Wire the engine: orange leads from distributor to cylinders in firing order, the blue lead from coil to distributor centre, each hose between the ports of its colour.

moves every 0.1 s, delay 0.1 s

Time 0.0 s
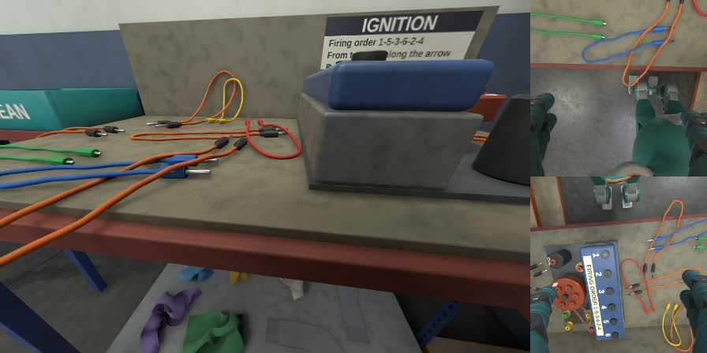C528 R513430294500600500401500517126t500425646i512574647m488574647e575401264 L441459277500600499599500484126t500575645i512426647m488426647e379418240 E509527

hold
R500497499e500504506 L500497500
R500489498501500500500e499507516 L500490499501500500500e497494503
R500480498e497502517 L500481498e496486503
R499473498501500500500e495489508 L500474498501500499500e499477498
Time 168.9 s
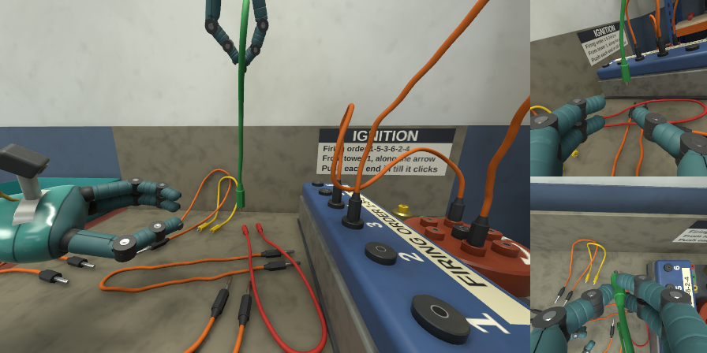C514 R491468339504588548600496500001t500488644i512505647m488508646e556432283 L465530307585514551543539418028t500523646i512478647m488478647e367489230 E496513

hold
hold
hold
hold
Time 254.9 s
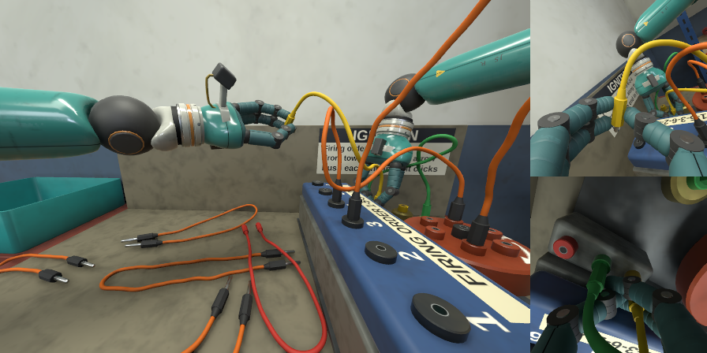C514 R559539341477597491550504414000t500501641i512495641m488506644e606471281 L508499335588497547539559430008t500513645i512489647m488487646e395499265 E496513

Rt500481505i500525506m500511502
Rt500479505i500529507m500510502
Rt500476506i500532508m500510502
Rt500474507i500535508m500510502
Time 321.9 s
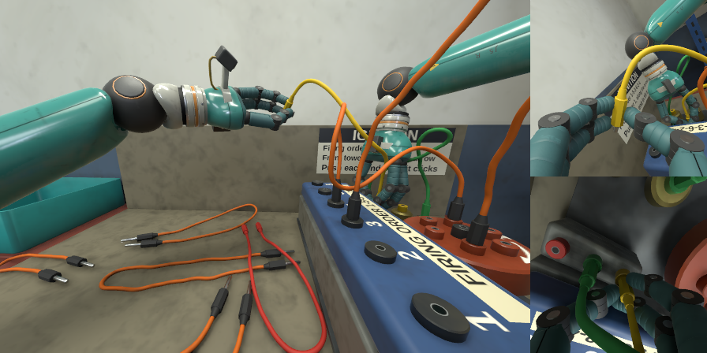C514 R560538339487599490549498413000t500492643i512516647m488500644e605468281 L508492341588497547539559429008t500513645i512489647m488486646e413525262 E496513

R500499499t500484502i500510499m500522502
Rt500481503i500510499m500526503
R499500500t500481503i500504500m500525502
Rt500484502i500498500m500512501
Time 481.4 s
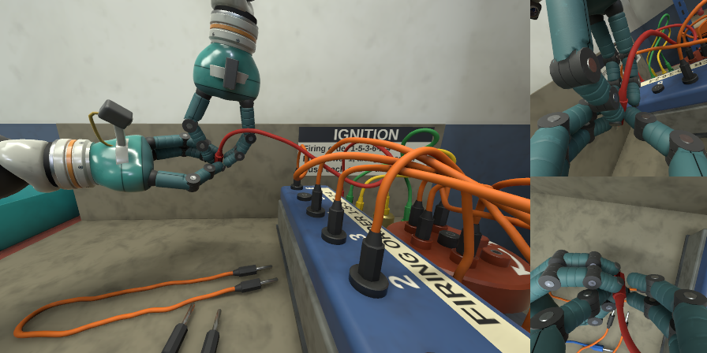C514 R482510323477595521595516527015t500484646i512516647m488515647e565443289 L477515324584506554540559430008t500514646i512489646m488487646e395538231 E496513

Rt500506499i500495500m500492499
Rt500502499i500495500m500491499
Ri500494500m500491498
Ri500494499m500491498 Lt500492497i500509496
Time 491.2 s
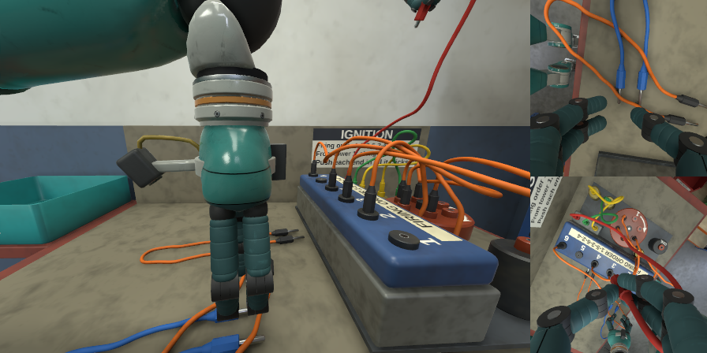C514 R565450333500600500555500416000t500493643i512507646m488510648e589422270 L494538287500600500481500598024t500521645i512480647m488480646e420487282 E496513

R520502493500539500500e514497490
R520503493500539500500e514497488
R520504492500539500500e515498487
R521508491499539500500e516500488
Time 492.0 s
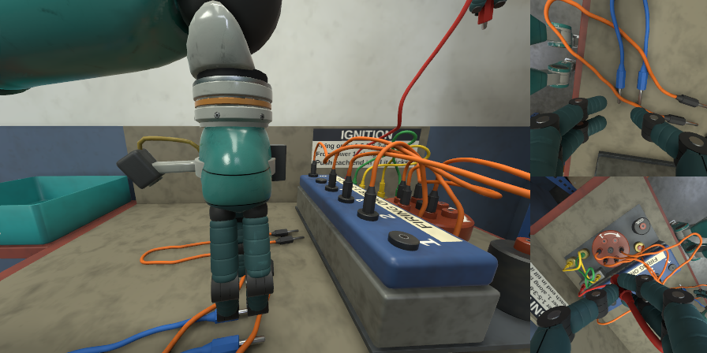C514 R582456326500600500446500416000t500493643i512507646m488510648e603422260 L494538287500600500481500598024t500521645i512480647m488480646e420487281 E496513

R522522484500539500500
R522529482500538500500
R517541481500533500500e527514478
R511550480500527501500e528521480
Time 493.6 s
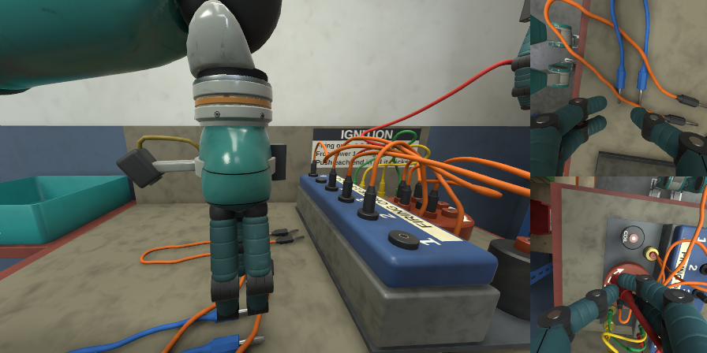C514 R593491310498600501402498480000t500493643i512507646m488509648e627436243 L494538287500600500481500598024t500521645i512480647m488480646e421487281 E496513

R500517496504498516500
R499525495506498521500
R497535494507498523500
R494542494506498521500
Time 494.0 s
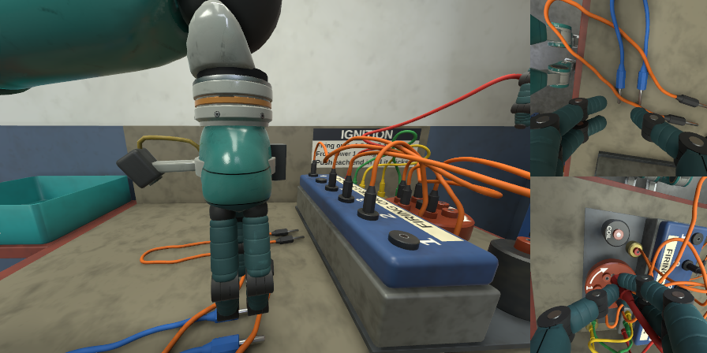C514 R592499309474596507406476477000t500493643i512507646m488509648e632443237 L494538287500600500481500598024t500521645i512480647m488480646e420487281 E496513

R491541495504499514500
R490535497
R491525498
R494517499
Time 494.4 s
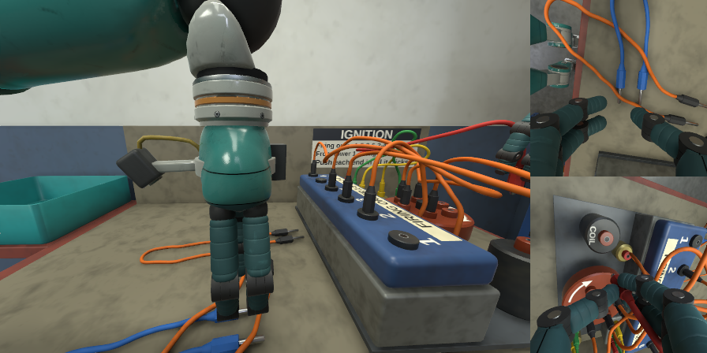C514 R588516307459590510411462474000t500493643i512507646m488509648e636449231 L494538287500600500481500598024t500521645i512480647m488480646e420487281 E496513

R497508500
hold
hold
hold
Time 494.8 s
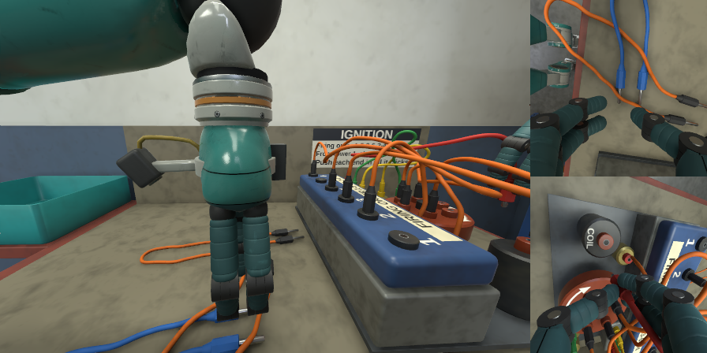C514 R587519307459590511411462474000t500493643i512507646m488510648e636449232 L494538287500600500481500598024t500521645i512480647m488480646e420487281 E496513

R495505495
R489510491501499501500
R483516488
R479519486
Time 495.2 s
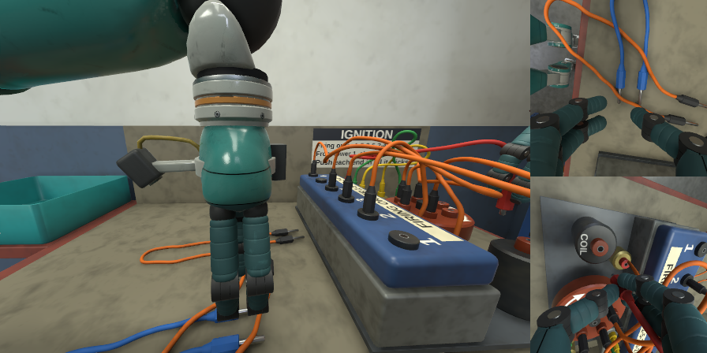C514 R583522305458590511411462473000t500493643i512507646m488510648e636450232 L494538287500600500481500598024t500521645i512480647m488480646e420487282 E496513

R478521488
R479521492
R485519497
R491515502
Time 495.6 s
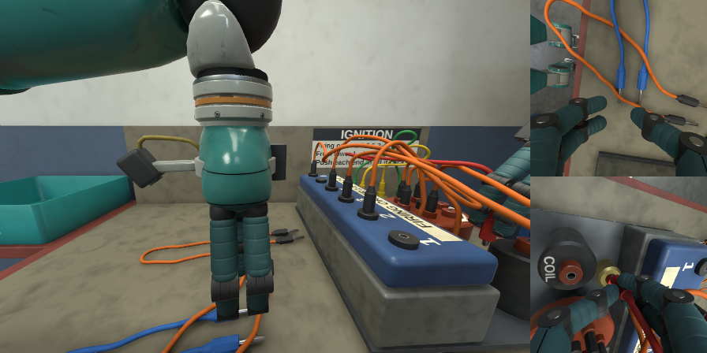C514 R574531301458590511411462473000t500493643i512507646m488509648e635450234 L494538287500600500481500598024t500521645i512480647m488480646e420487282 E496513

R496509507
R498503512
R498500516
R497501518
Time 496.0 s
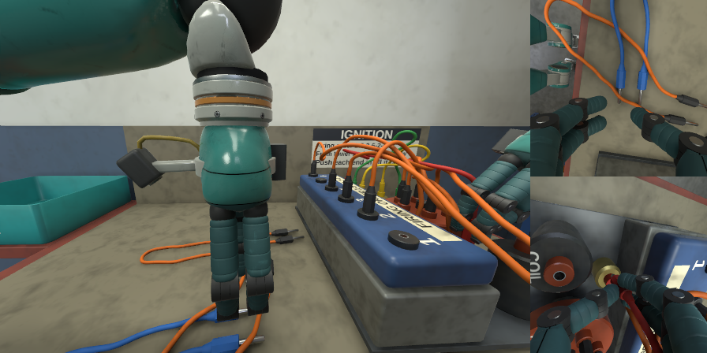C514 R573534304458590511411462473000t500493643i512507646m488509648e633449240 L494538287500600500481500598024t500521645i512480647m488480646e420487282 E496513

R497501519
R497501519
R497500516
R497500511
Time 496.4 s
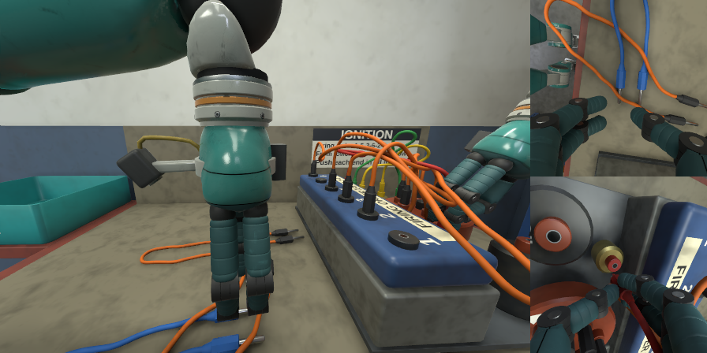C514 R571534312458590511412462473000t500493643i512507646m488509648e630448247 L494538287500600500481500598024t500521645i512480647m488480646e420487282 E496513

R498500501
R497500492
R497500488
R497500488
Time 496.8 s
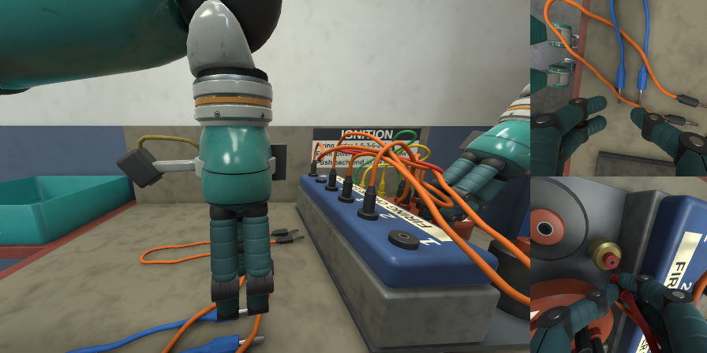C514 R570534312458590511411462473000t500493643i512507646m488509648e629448248 L494538287500600500481500598024t500521645i512480647m488480646e420487282 E496513

R498500492
hold
R499500500500500500500
hold
hold
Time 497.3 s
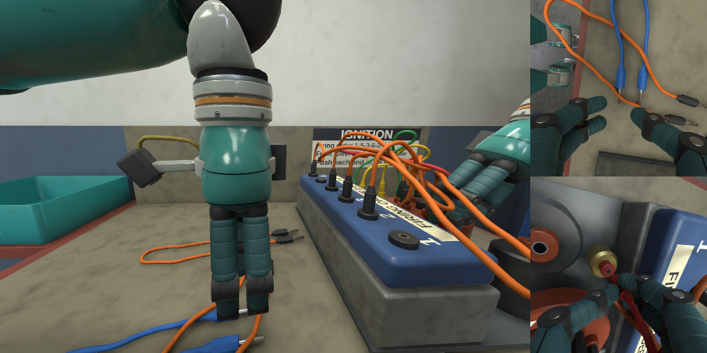C514 R570534309458590511411462474000t500493643i512507646m488509648e630448246 L494538287500600500481500598024t500521645i512480647m488480646e420487281 E496513

hold
R500504500 L495507499t500498500i500502500m500502500
R500509501501500499500 L489515499t500497499i500502499m500501500
R500511501 L482524498t500493498i500506499m500505499
R500510500 L480530498500499500500t500498500i500502500m500501500
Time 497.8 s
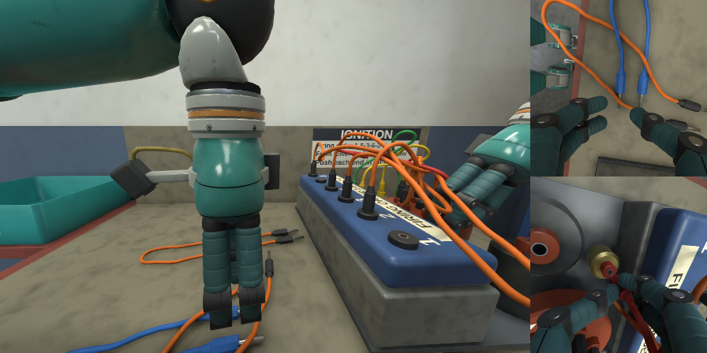C514 R570536309458590512411462474000t500493643i512507646m488509648e630449247 L492541287500600500481500598022t500520645i512481647m488481646e418488281 E496513

R500509500 L485531498t500494498i500505499m500505499
R500509500 L492528499t500503501i500498501m500499501
R500508500 L497522500
L500517500
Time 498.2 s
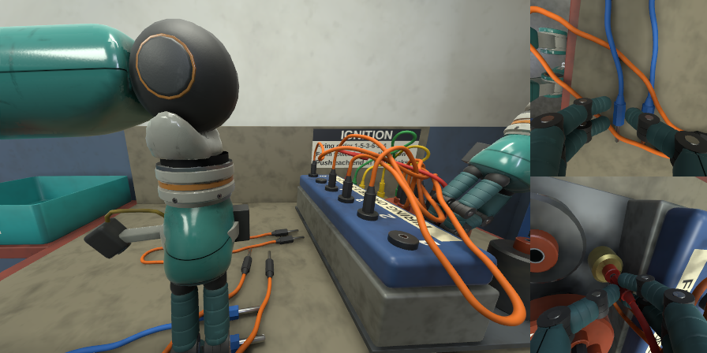C514 R570539310458590512411462473000t500494643i512508646m488510648e630449248 L485554286500600500480500598013t500515644i512485646m488484646e412495277 E496513

L501509501
R500506500t500518491i500481491 L501503501
L505500502
L509500502
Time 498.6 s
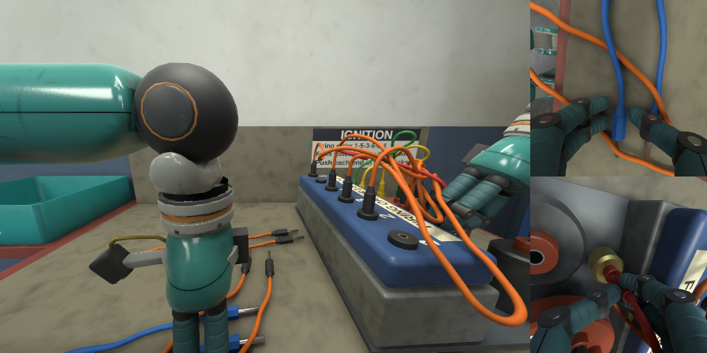C514 R570539310458590512411462473000t500495642i512508646m488509647e630450248 L485559286500600500480500598019t500519645i512482647m488482647e412498276 E496513

L511500502
L510500503m500499500
L506501502
L502501501
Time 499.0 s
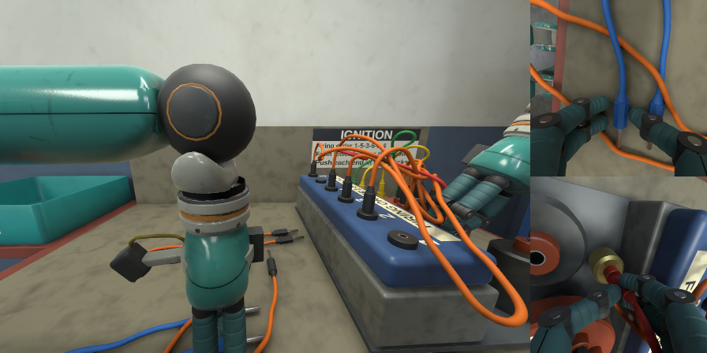C514 R570539310458590512411462473000t500495642i512508646m488508647e630450248 L489559287500600500480500598020t500519645i512482647m488482647e416498278 E496513

hold
L500501501i500499500
hold
hold
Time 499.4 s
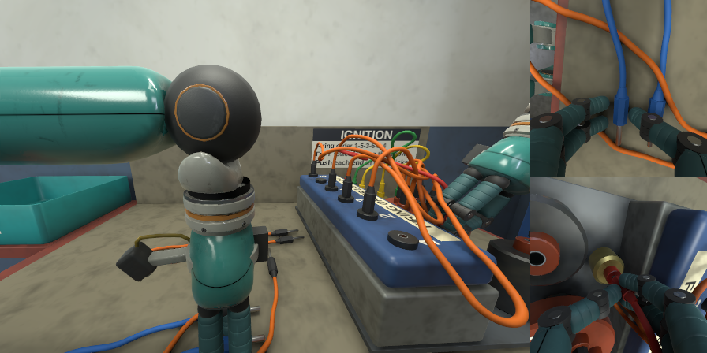C514 R570539310458590512411462473000t500495642i512508646m488508647e630450248 L490559287499600500480500598020t500519645i512482647m488482646e417498278 E496513

R500506501 Lt500496500i500505500m500505500
R501507501 L500501501
R501508501500501501500 Lt500496500
R501508501 Lt500495500i500505500m500505500
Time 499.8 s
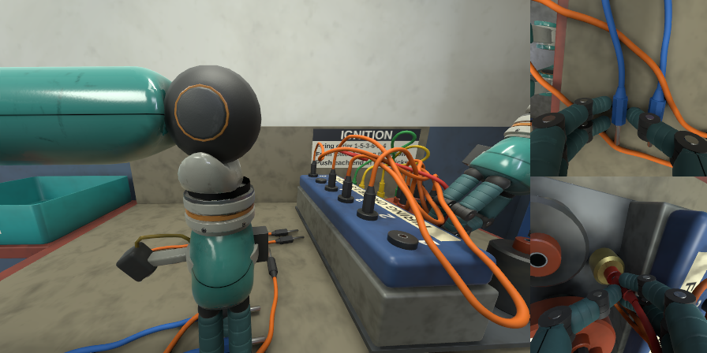C514 R570539310458590512411462473000t500495642i512509646m488508647e630450248 L490559287500600500480500598014t500516645i512485647m488485647e417498278 E496513

R501508501 Lt500501500i500505500m500505500
Lt500497499i500502499m500502499
Lt500491496i500507497m500507497
Lt500485494i500510496m500510496
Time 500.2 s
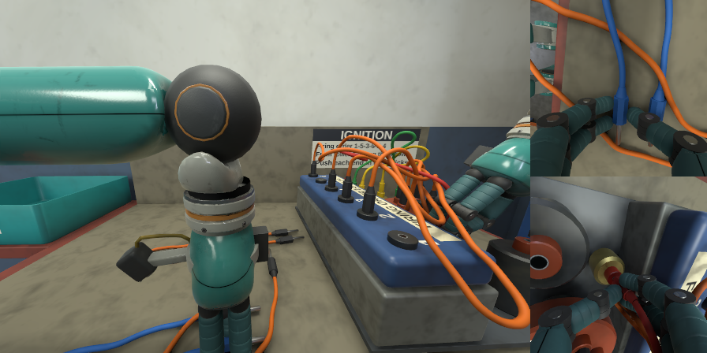C514 R570539310457589512412461474000t500495642i512509646m488508647e630450248 L490559287500600500480500598012t500516646i512487647m488487647e417498278 E496513

Lt500484494i500511496m500511496
hold
hold
R501509502
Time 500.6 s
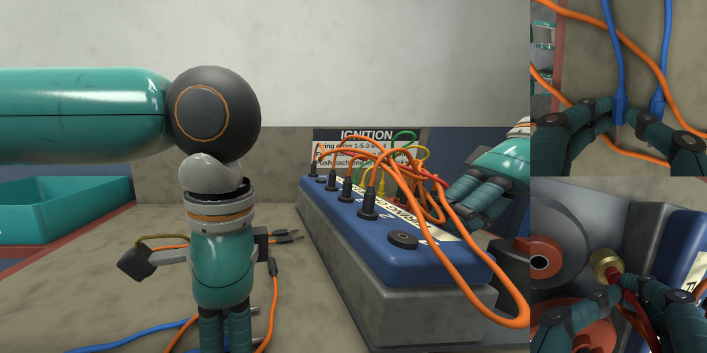C514 R570539309457589512412461474000t500495642i512509646m488508647e630450248 L490559287500600500480500598009t500514645i512488646m488487646e417498278 E496513

R501510502
R501511502499500499500
R501512503
hold
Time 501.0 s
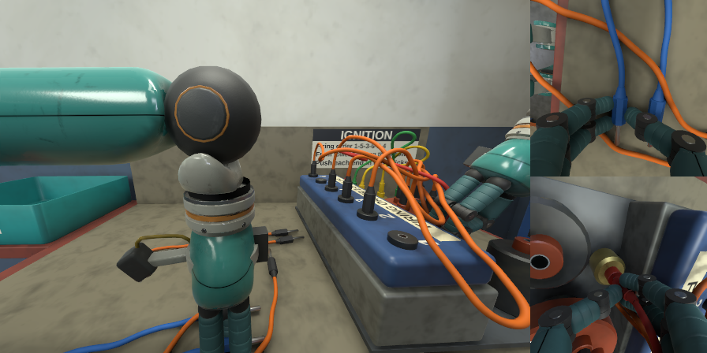C514 R571540310457590511412461474000t500496642i512509647m488508647e630450249 L490559287500600500480500598009t500514645i512488646m488487646e417498278 E496513

hold
hold
R501505502
R501503501
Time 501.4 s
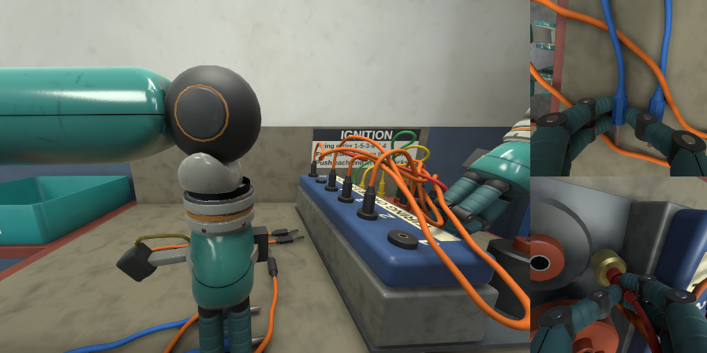C514 R571540310457590511412461474000t500496642i512509647m488508647e630450249 L490559287500600500480500598009t500514645i512488646m488487646e417498278 E496513

R501500501
R501498501
hold
hold
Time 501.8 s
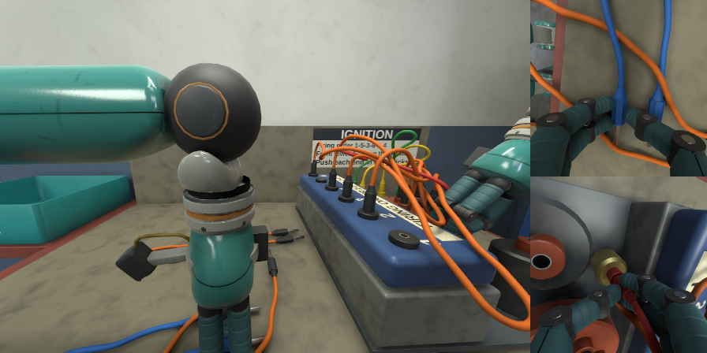C514 R571540309458590511411461475000t500495642i512509647m488508647e630450248 L490558287500600500480500598009t500514645i512488647m488487646e417498278 E496513

Rt500517490m500479489 L498496501
Rt500510494i500487493m500486493 L495490501
Rt500497500i500500497m500500497 L489482502
R500498501t500487503i500508500m500510500 L482475504500499500500
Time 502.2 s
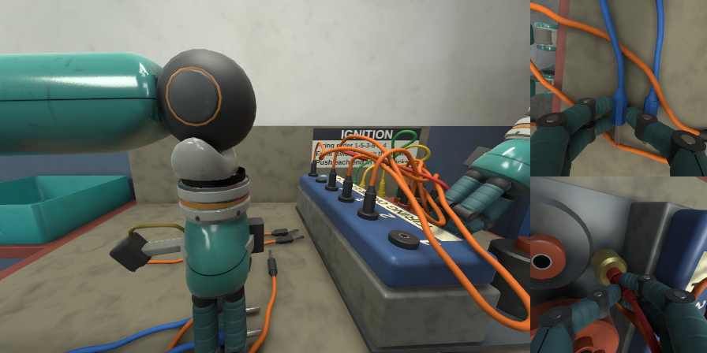C514 R571540309458590511411461475000t500495642i512509647m488508647e630450248 L488555287500600500480500598009t500514645i512487647m488487647e416497278 E496513

R501492500t500485503i500510500m500511499 L475470508500495500500
R501484499t500486503i500510501m500512500 L470468511499491500500
R501476497t500494501i500509500m500511499 L468468512500487500500
R505476492t500499500i500504500m500508500 L468469513500485500500
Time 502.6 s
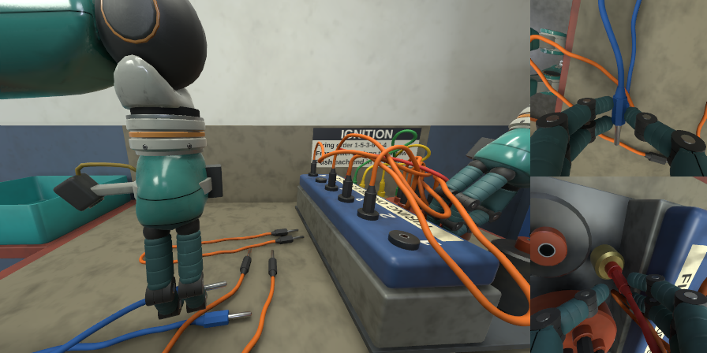C514 R571535309458590512411462474020t500480645i512518647m488517646e630450246 L477542291500600500471500596009t500514645i512487647m488487647e406489275 E496513

R509474489i500500501m500506500 L467469514499483501500
R512470487500499498500i500498500 L467468516499482501500
R514464489499498493500m500502501 L467468516500481500500
R514458493498497488500m500500501 L467468516500480500500
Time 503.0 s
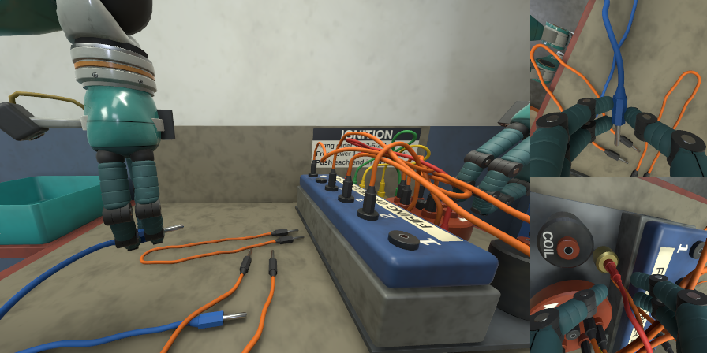C514 R575523305460591511411464474024t500480645i512520647m488523646e634449237 L463528297500600500447500585009t500514645i512487647m488487647e396480270 E496513

R513452498496495483500i500499500m500496500 L466468517500480501500
R513450502495494480500m500495500 L466467517500480501500
R511453504496494480500e485477519 L466467517500480500500e488477487
R509461504496495482500 L466467517499480500500e490470487
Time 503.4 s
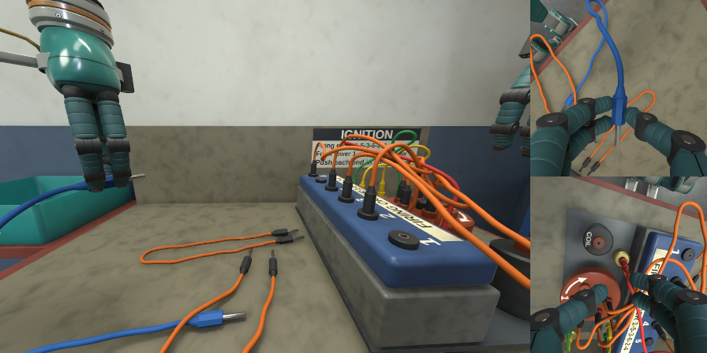C514 R582502304483598505406485468022t500480645i512519647m488520647e633445237 L448513304500600500424500565009t500514645i512487647m488487646e389472265 E496513

R507472503497497487500 L466467517500479501500e492473488
R505484502497498492500 L467468517500479501500e495479491
R502491501 L467466517500480501500e497475490
L466467517500480501500e500475492
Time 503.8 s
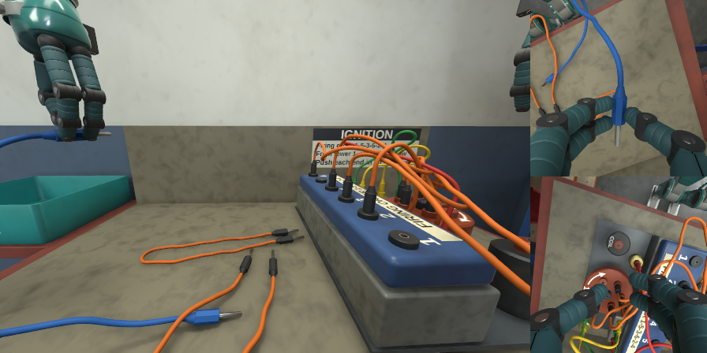C514 R585491305499600500407499464021t500480645i512519647m488519647e628438243 L434499312500600500408500539009t500514645i512487647m488487646e385461259 E496513

R500500500500500499500 L468468516500480501500e502476493
L471472515500482500500e504480497
L478478512500487500500e504484498
L486486507500491501500e504487498
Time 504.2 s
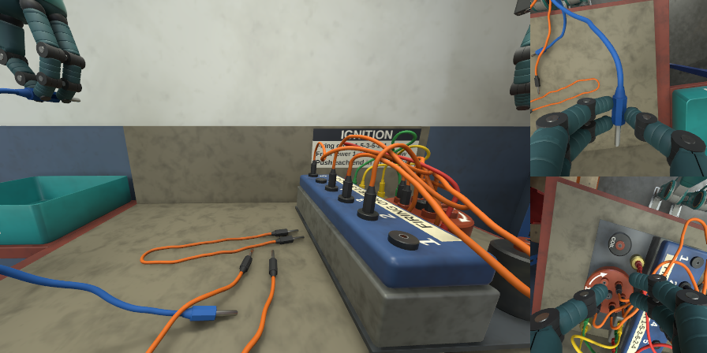C514 R585491305500600500407500464021t500480645i512519647m488519647e627438244 L420485318501600500401501512009t500514645i512487647m488487646e386451257 E496513

L494493503e502492498
hold
hold
hold
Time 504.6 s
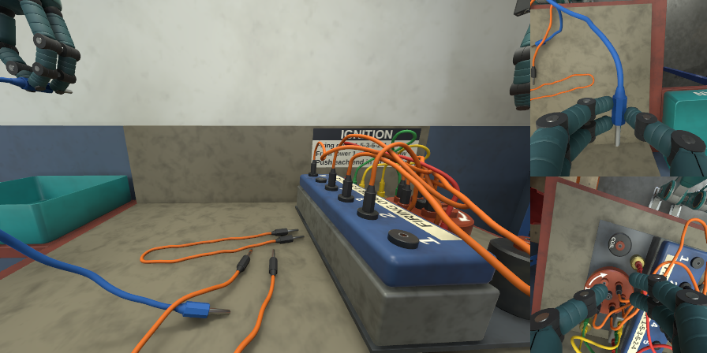C514 R585491305500600500407500464021t500480645i512519647m488519647e627438244 L418483319500600500400500506009t500514645i512487647m488487646e387447256 E496513

hold
hold
hold
L500501501
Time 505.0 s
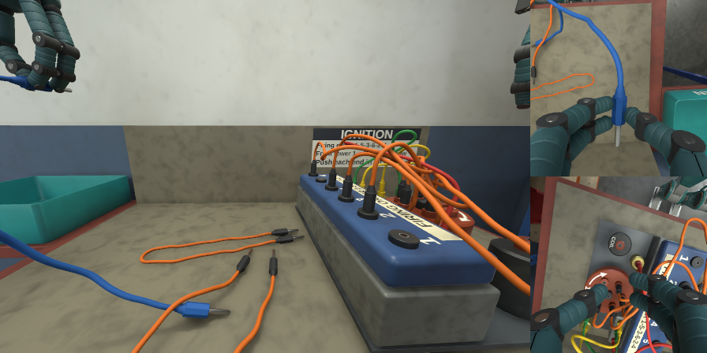C514 R585491305500600500407500464021t500480645i512519647m488519647e627438244 L418483319500600500400500507009t500514645i512487647m488487646e387447256 E496513

hold
hold
hold
R497498501500495500500t500497500i500503500m500503500 L493495502500498500500
R493496502500490500500 L485490505500496500500
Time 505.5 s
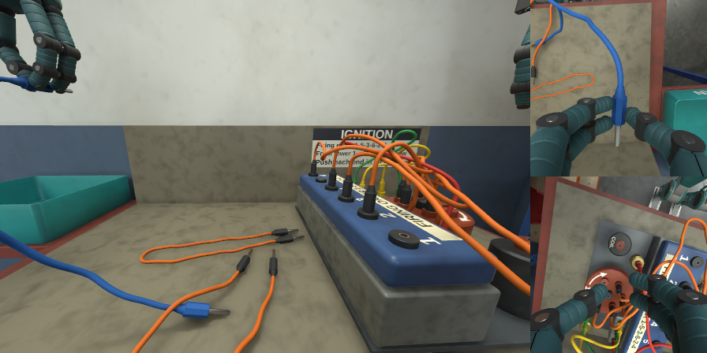C514 R585491305500600500407500464021t500480645i512519647m488519647e627438244 L418483320500600500400500507009t500514645i512487647m488487646e387447256 E496513

R487493504500483500500 L478485508499495500500
R483490506500476500500 L474482510499494500500e507488500
R478487508500470500500 L472480511500494500500e509485501
R474486509500466500500 L473480512500494500500e512485503
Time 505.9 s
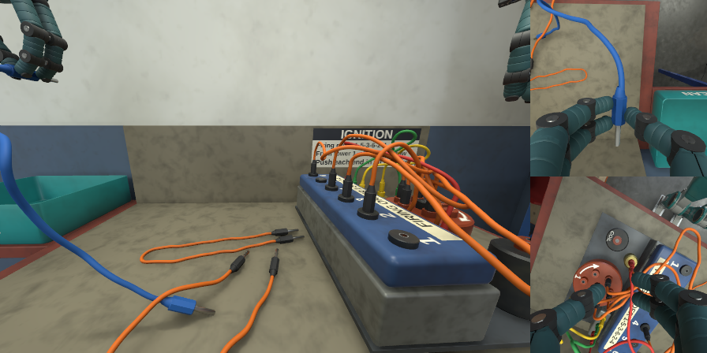C514 R580488307500600500418500443027t500477645i512521647m488521647e624436247 L409477322500600499400500499009t500514645i512487647m488487646e388445256 E496513

R470488511500464500500 L473482512500494500500e514487506
R468490512500463500500 L473482511500494500500e515490509
R466490513501462500500 L477483509500495501500
R464493514500463500500e475492522 L484490506500496501500
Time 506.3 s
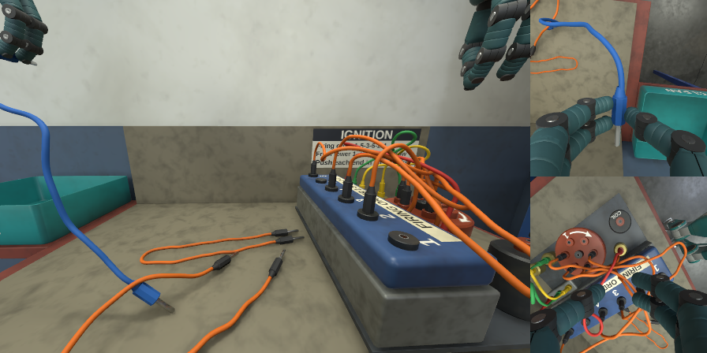C514 R567483311500600500458500409027t500477645i512522647m488522647e616431255 L397469327501600500400501490009t500514645i512487647m488487646e394439259 E496513

R462493515500463501500e472492523 L492493503
R460495515500463501500e470495524 L497498501
R460498515500463500500e470498524
R461498516501464500500e468500524
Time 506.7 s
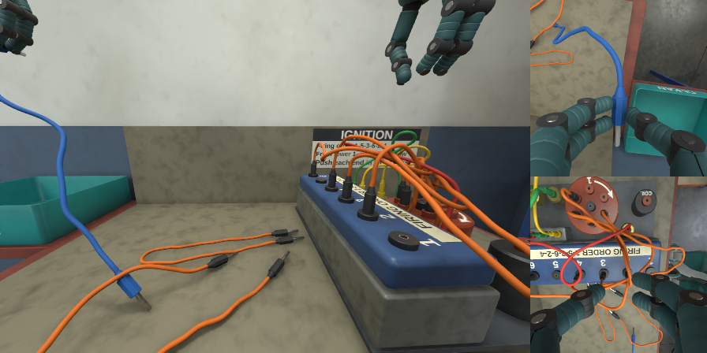C514 R551480317500600500512500401027t500477645i512522647m488522647e604429265 L392466329500600500401500487009t500514645i512487647m488487646e398438261 E496513

R465496514501469501500
R471499511500474500500
R480498508501482500500
R488499505501489500500
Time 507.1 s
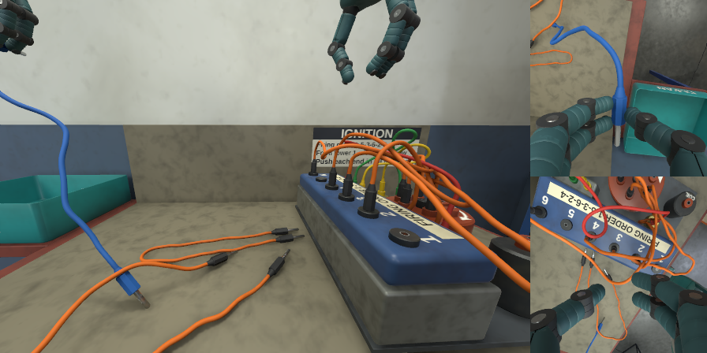C514 R536478323500600500556500417027t500477645i512522647m488522647e591428274 L392465329500600500401500487009t500514645i512487647m488487646e397438261 E496513

R495500502500494500500
hold
R500500500
hold
